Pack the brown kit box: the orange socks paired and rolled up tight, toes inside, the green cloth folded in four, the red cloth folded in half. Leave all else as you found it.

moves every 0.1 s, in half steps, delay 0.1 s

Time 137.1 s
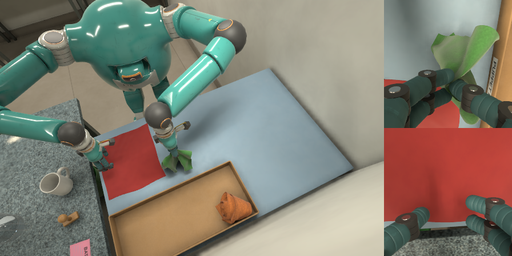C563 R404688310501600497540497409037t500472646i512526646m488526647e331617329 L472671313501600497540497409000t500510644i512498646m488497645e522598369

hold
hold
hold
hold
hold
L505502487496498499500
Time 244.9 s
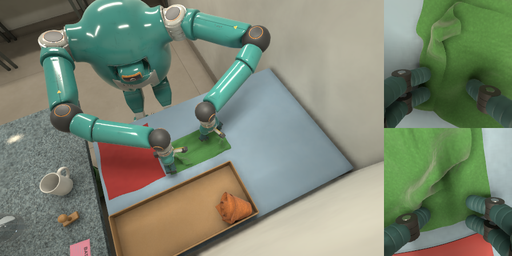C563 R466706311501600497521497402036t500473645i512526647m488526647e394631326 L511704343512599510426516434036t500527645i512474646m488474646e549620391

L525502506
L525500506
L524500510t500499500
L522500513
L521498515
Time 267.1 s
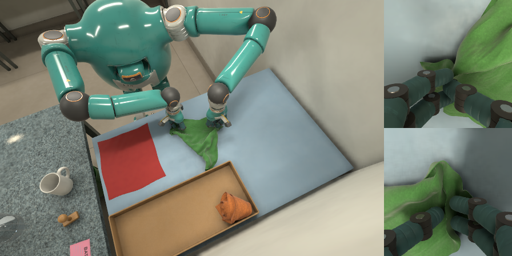C563 R472706356499600501428499569005t500488645i512509646m488509646e405623331 L515695350502600502413502451000t500503644i512497646m488502645e555615408

R498508502t500504500i500495500m500496500
Rt500503501i500496500m500496500
R498508500t500503501i500496500m500496500
Rt500499500i500495500m500495500
Rt500502499i500497499m500497499
R498508500t500510496i500492496m500492496
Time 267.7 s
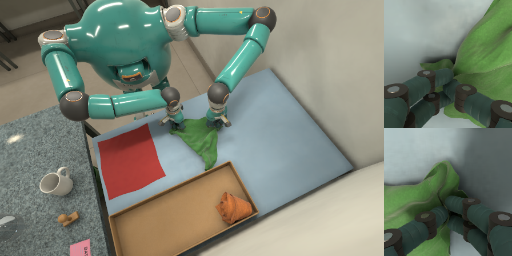C563 R472705356499600502428498569000t500491646i512505647m488505647e405623331 L515695350502600502413502451000t500503644i512497646m488502645e555615408

Rt500517493i500488494m500488494
Rt500519491i500486493m500486493
hold
hold
R497496497 L500494500500496500500
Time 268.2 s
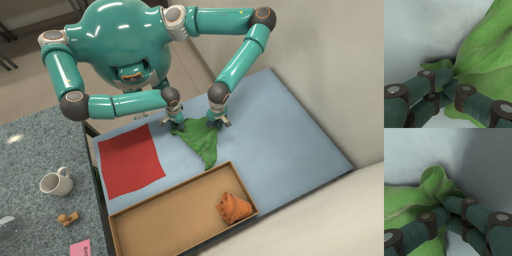C563 R472706356499600502428498569000t500492645i512504647m488504646e405623331 L515695350502600502413502451000t500503644i512497646m488502645e555615408

R495482493500498502500 L498486500500492500500
R495462487500494500500t500516492 L494474501500488500500
R491448484500492500500 L492464500498484500500
R490440481500492500500 L490460500498482500500
R492438482500492500500 L492460500500482500500
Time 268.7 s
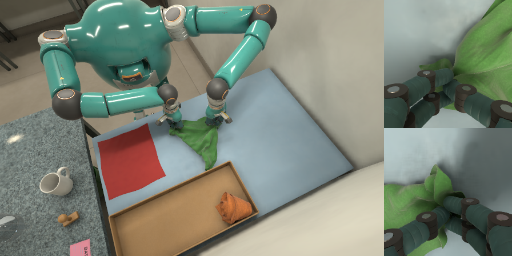C563 R470697353499600501425498566000t500493645i512503647m488504646e403619330 L514688350502600501419502442000t500503644i512497646m488502645e555614409

R492438480500492502500 L492462500500484500500
R492438480500492502500 L492462500500482500500
R493436478500492500500 L492456500500482500500
R494434472500490500500 L493450496500482500500
R498432465498488500500 L494442488498480500500
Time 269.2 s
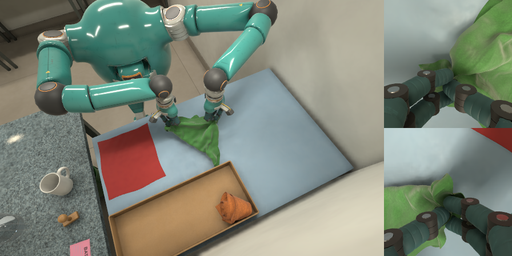C563 R468679347498600501420498560000t500493645i512503647m488504646e397610329 L512677350501600501430502429000t500503644i512497646m488502645e555610410

R501430459498488500500m500487494 L497434485496478499500
R502428455498488498500 L498430483496476499500e491474494
R504428454497486497500 L498428483498476500500
R503428451496486499500 L498428483496476499500
R505428452496486499500 L499430479496478499500
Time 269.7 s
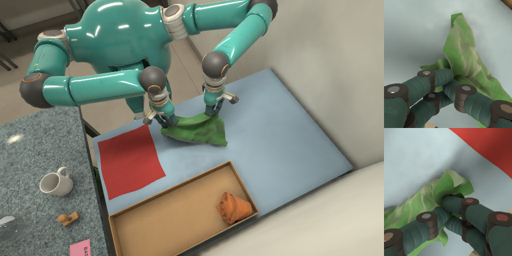C563 R468660335500600498413501549000t500493645i512503647m488503646e394602330 L511658345502600498447500415000t500503644i512497646m488502645e553605408

R506432448493488496500 L501432469495480497500
R505436440489490493500 L501436459491484496500
R505442431488492489500 L504442448487490495500
R507446426484494488500 L504446435485492495500
R507448422482494488500 L505448431485494495500
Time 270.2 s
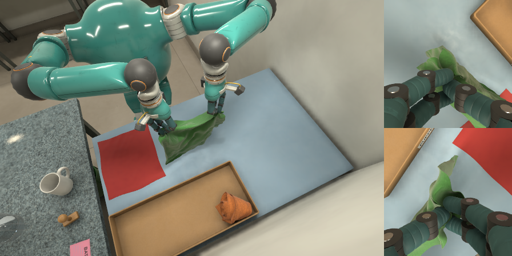C563 R470642318506599490409510540000t500493645i512503646m488503647e393595332 L511640334506599490460493409000t500503644i512497646m488502645e549600402

R509450422482494488500 L508450430485494495500e475480466
R512460421482496488500 L512460429485496493500e475484466
R516472422482496488500 L515472425483498492500e475490464
R519486418484498488500 L518488422483498492500e477498464
R521498419484500488500 L522496419485500493500e479504467
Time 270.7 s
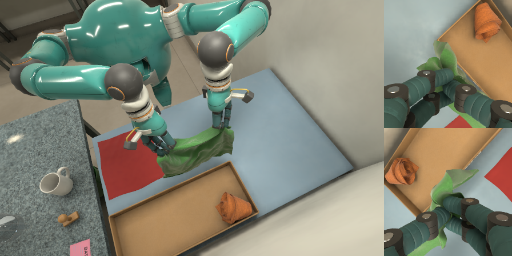C563 R474631296518595475409526533000t500493645i512503646m488504647e394593334 L515629314512597477463482409000t500503644i512497646m488502645e542596391

R522502419486500489500 L524500419485500495500e479506467
R522500423486500489500 L521502425485500495500e478504468
R516500440488500491500 L518502440489500493500
R511500461491500494500 L511498459491500496500
R506500481 L504500480
